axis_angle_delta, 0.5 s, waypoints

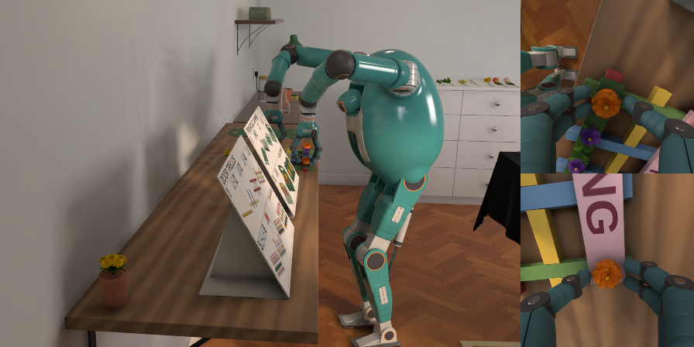R 431 -176 42, 0 -1 -100, 95 -30 0, 38, tips 0 -28 146, 12 27 147, -12 27 147. L 358 125 43, 1 -1 -100, 100 7 1, 38, tips 0 28 145, 12 -27 147, -12 -27 146. Base. Camera 905 2217 582, -17 -95 -27, -99 17 1

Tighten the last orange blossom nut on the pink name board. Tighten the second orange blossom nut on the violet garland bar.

right position: 0.0 0.0 0.1; rotation: 0.00 0.01 1.00 60.4; gripper: 3.8; thumb: 0.0 0.1 0.0; index: 0.0 0.1 0.0; middle: 0.0 0.0 0.0
left position: 0.0 0.0 0.0; rotation: 0.00 0.01 1.00 60.1; gripper: 3.8; thumb: 0.0 0.0 0.0; index: 0.0 0.0 0.0; middle: 0.0 -0.1 0.0
base: 0.0 0.0 0.0
